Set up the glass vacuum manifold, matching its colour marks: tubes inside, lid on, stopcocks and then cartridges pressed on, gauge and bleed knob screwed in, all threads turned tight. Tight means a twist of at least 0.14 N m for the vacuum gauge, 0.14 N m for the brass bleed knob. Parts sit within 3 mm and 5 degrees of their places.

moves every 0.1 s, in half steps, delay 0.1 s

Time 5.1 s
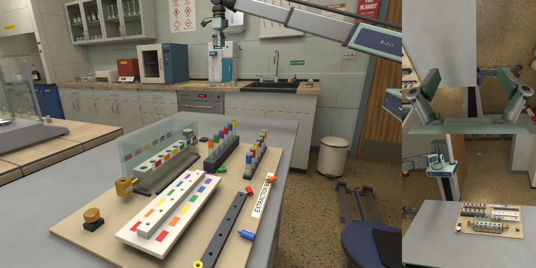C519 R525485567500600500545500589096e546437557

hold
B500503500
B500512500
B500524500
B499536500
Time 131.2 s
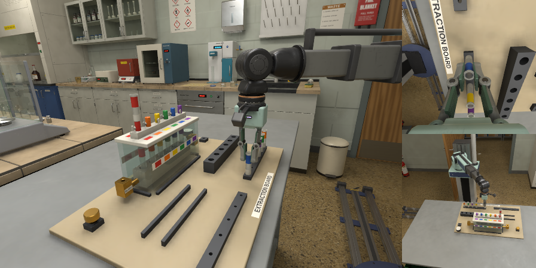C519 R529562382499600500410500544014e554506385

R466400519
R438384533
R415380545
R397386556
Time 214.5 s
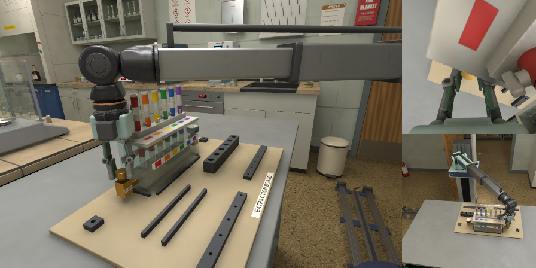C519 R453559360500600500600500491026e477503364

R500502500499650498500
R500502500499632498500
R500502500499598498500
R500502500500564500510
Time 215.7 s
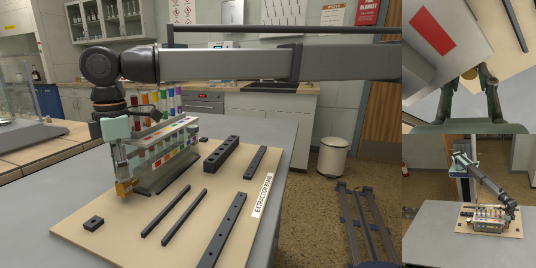C519 R453560360500600500552500415033e477503364

R500500500500376500500
R500500500500360500500
R500500500500352500500
R500500500500348500500
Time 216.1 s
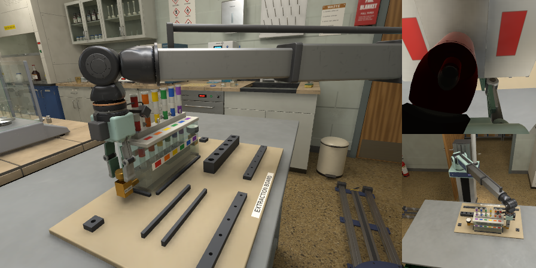C519 R453560360500600500593500463033e477503364

R500500500500348500500
R500500500500348500500
R500500500500348500500
R500500500500348500500
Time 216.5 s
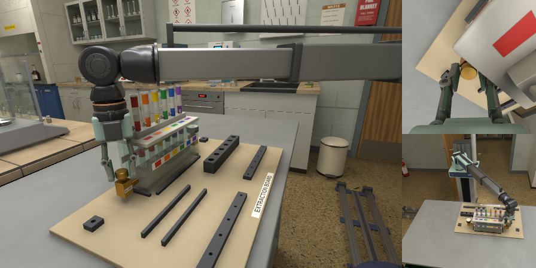C519 R453560360500600500591500542033e477503364

R500500500498348501500
R499500498498348501500
R500500500500348500500
R500500500500348500500
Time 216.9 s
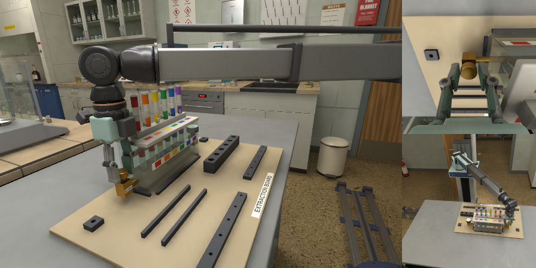C519 R453560360500600499532500595033e477503364

R500500500500352500500
R500500500500372500500
R500500500500400500467
R500500500500436500500
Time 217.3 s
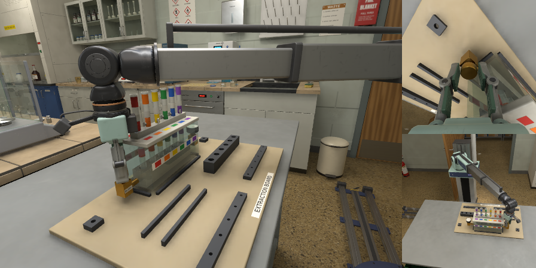C519 R453560360500600500458500591033e477503364

hold
hold
hold
hold
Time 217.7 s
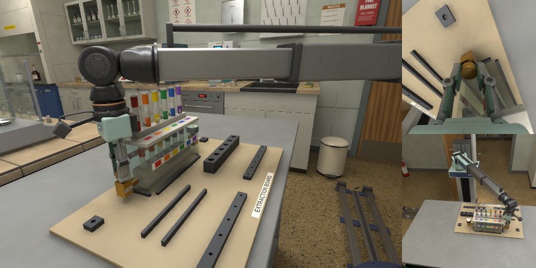C519 R453560360501600500440500580026e477503364

R500500500500506500500
R500500500500532500500
R500500500500566500500
R500500500500604500500
R500500500500634500500
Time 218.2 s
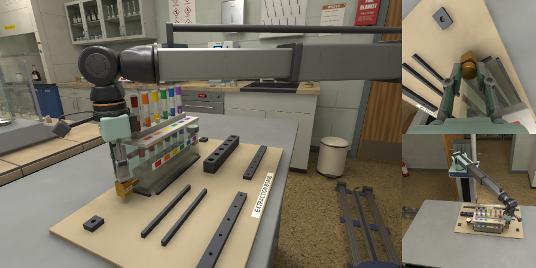C519 R453560360500600500451500587026e477503364

R500500500500650500500
R500500500500660500500
R500500500500662500500
R500500500500664500500
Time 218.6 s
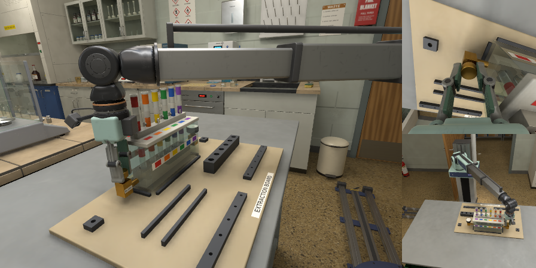C519 R453560359500600500523500597026e477503364

R500500500502664499500
R500500500502664499500
R500500500499664498500
R500500500499664498500
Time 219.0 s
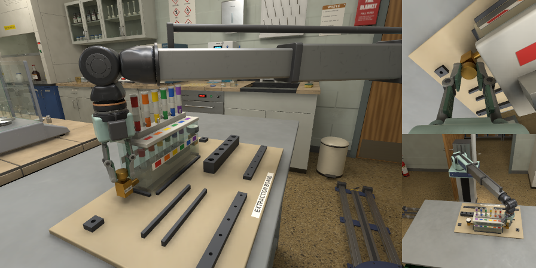C519 R453560359500600500590500544026e477503364

R500500500499666498500
R500500500499662498500
R500500500499650498500
R500500500499632498500
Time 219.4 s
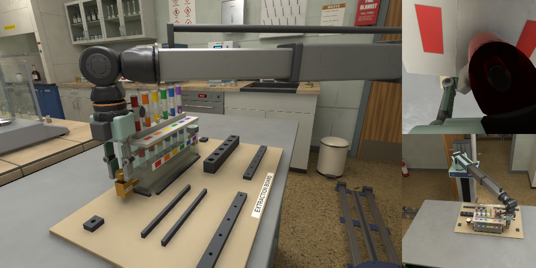C519 R453560359500600500591500459026e477503364

R500500500499598498500
R500500500499564498510
R500500500499534498507
hold
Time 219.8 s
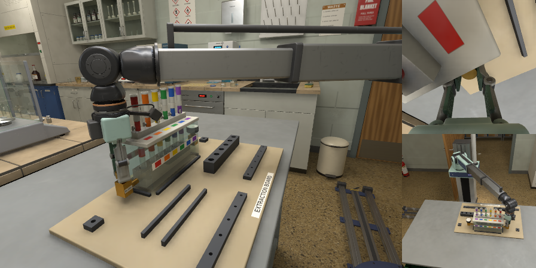C519 R453560359500600500553500415026e477503364

hold
hold
hold
hold
hold
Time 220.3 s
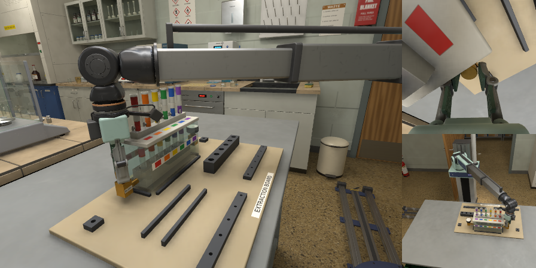C519 R453560359500600500547499412033e477503364

R500500500500472500500
R500500500500440500500
R500500500500402500500
R500500500500376500500
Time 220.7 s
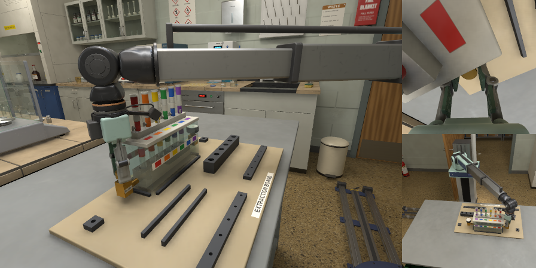C519 R453560359501600500561499421033e477503364

R500500500500360500500
R500500500498352501500
R500500500498348501500
R500500500498348501500
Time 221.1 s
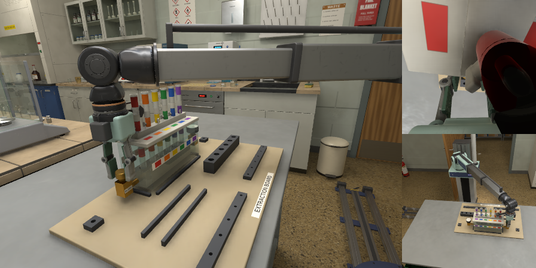C519 R453560359501600500598499482033e477503364

R500500500500348500500
R500500500500348500500
R500500500500348500500
R500500500498348501500
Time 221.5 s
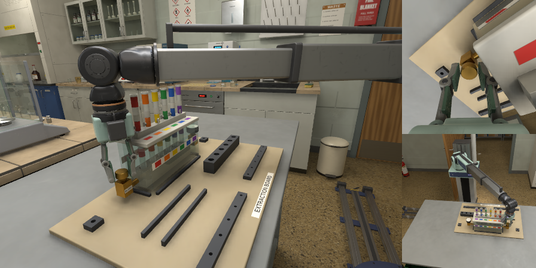C519 R453560359501600500580500560033e477503364

R500500500498348501500
R500500500498348501500
R500500500501348502500
R500500500501352502500
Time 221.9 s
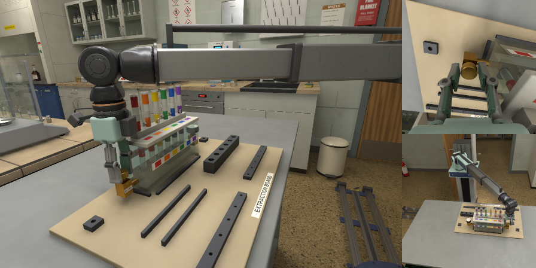C519 R453560359501600499512501599033e477503364

R500500500501372502500
R500500500500400500467
R500500500500436500500
hold
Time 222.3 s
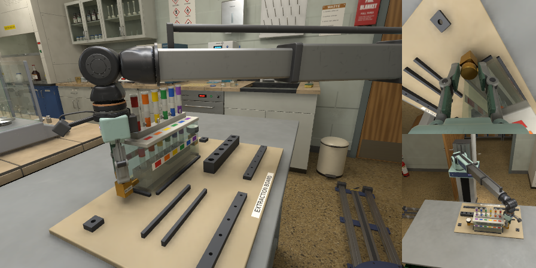C519 R453560359500600500448500585033e477503364

hold
hold
hold
R500500500500506500500
R500500500500532500500
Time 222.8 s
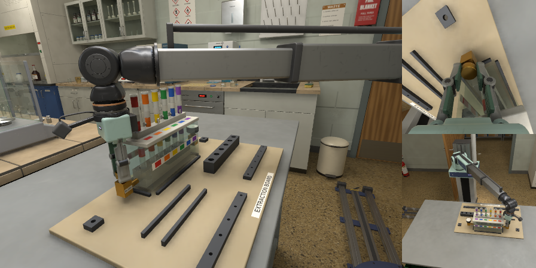C519 R453560359500600500440500580026e477503364

R500500500500566500500
R500500500500604500500
R500500500500634500500
R500502500500650500500
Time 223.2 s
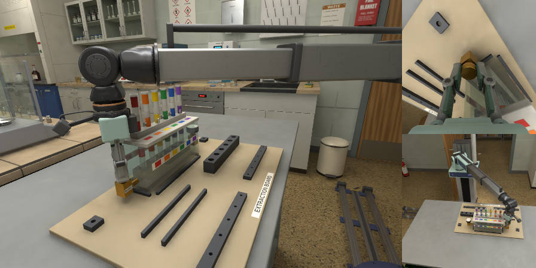C519 R453560359500600500464500593026e477503364

R500502500500660500500
R500502500499662498500
R500502500499664498500
R500502500499664498500
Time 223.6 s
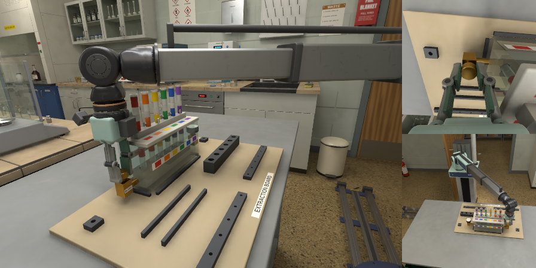C519 R453560360500600500544500590026e477504364

R500502500499664498500
R500502500500664500500
R500502500500664500500
R500502500501666498500
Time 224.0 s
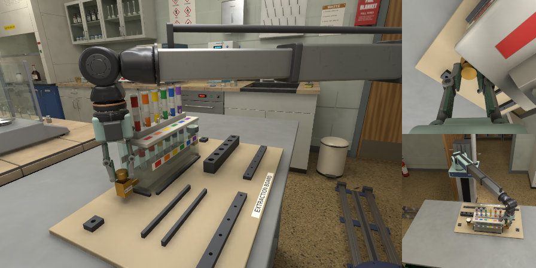C519 R453560360500600500597500524026e477504364

R500502500499662498500
R500502500499650498500
R500502500499632498500
R500500500499598498500
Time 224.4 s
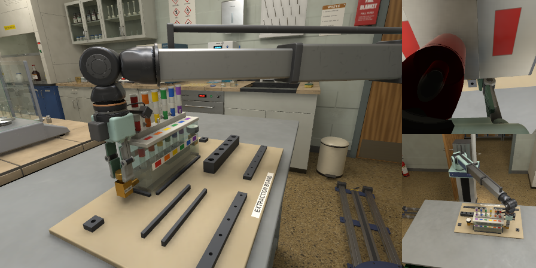C519 R453560360500600500581500442026e477504364

R500500500499564498510
R500500500499534498507
hold
hold
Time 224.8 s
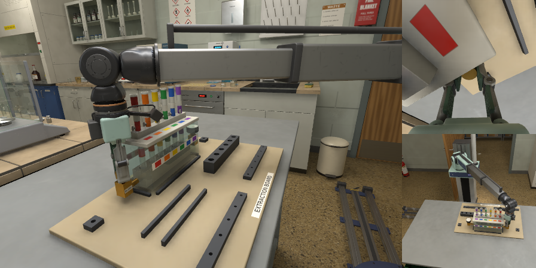C519 R453560360500600500549500413026e477504364

R500500500500502500500
hold
hold
hold
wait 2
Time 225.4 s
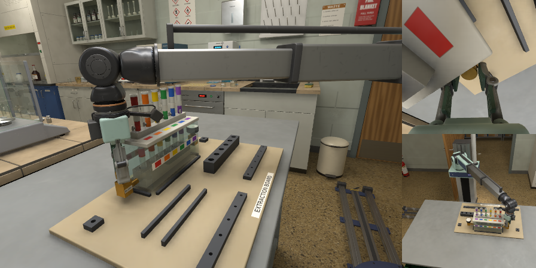C519 R453560360500600500547499412033e477504364

R500500500500470500500
R500500500500438500500
R500500500500402500500
R500500500500376500500
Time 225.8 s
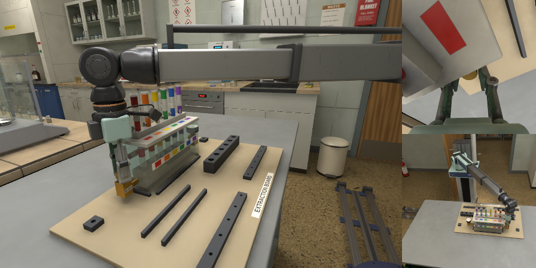C519 R453560360500600500562499421033e477504364

R500500500500360500500
R500500500500352500500
R500500500500350500500
R500500500500348500500
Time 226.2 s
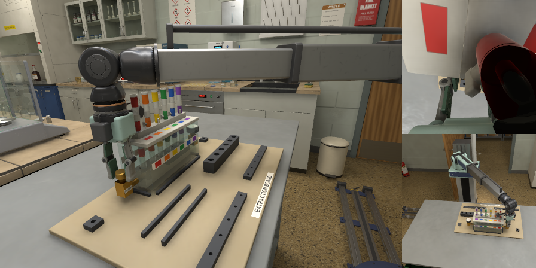C519 R453560360500600500599500483033e477504364

R500500500498348501500
R500500500498348501500
R500500500498348501500
R500500500500348500500
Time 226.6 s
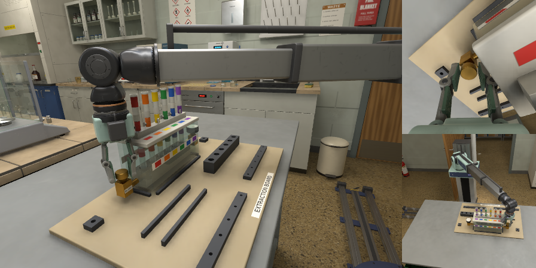C519 R453560360500600500580500560033e477504364

R500500500500348500500
R500500500500348500500
R500500500500348500500
R500500500500352500500
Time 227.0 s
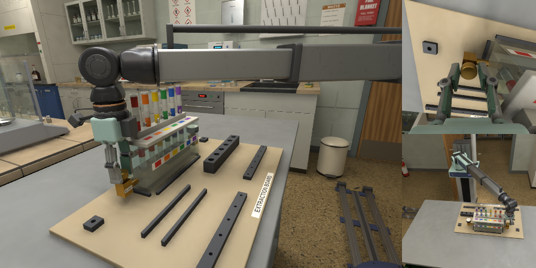C519 R453560360500600500512500599033e477504364

R500500500500374500500
R500500500498400501467
R500500500498436501500
hold
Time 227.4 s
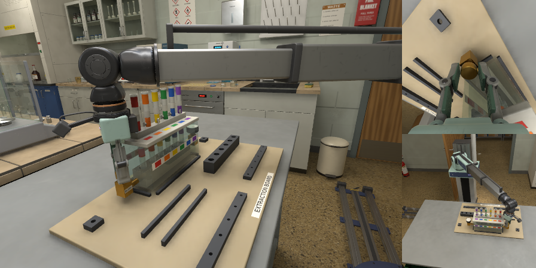C519 R453560360501600500448501586033e477504364

hold
hold
hold
R500500500500506500500
R500500500500532500500
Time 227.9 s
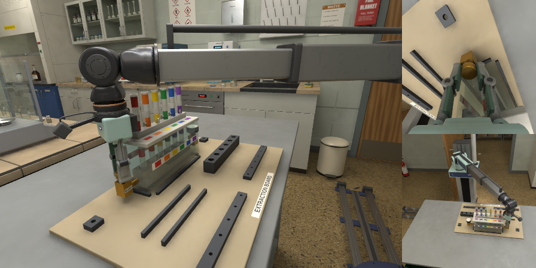C519 R453560360500600499440501580026e477504364

R500500500500566500500
R500500500500604500500
R500500500502634499500
R500500500502650499500
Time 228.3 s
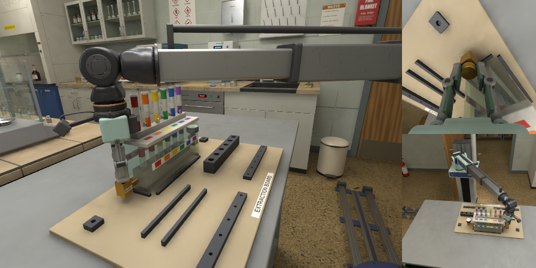C519 R453560360500600499464501593026e477504364

R500500500502660499500
R500500500502662499500
R500500500502664499500
R500500500501664498500
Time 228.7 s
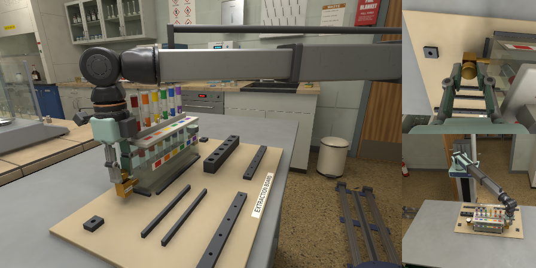C519 R453560359500600499544501590026e477504364

R500500500501664498500
R500500500501664498500
R500500500501664498500
R500500500499666498500
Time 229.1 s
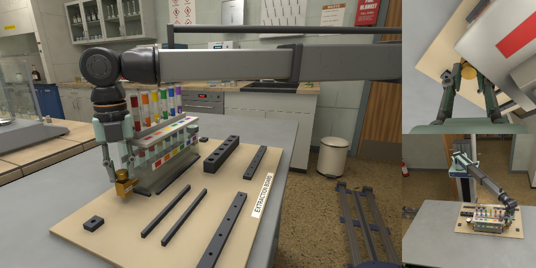C519 R453560359500600500597500524026e477504364

R500500500499662498500
R500500500499650498500
R500498500499632498500
R500498500499598498500
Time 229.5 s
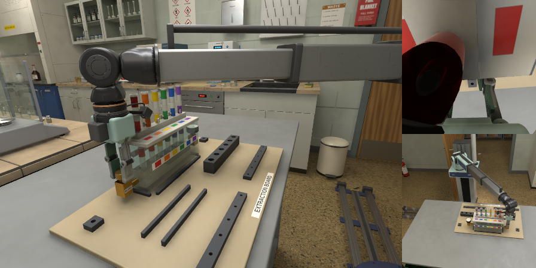C519 R453560359500600500581500442026e477504364

R500498500499564498510
R500498500499534498507
hold
hold
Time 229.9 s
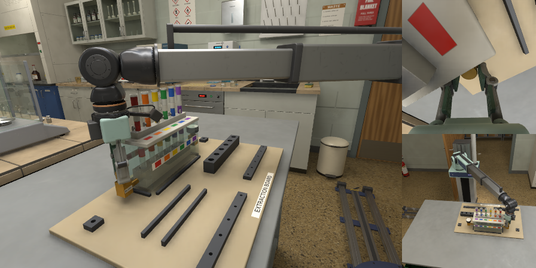C519 R453560359500600500549500413037e477504364

hold
hold
hold
hold
R500500500500472500500
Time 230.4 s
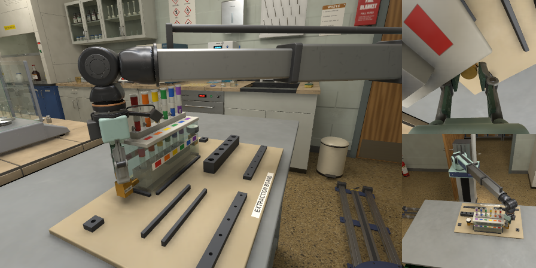C519 R453560359501600500547499412033e477504364

R500500500500440500500
R500500500500402500500
R500500500500376500500
R500500500500360500500
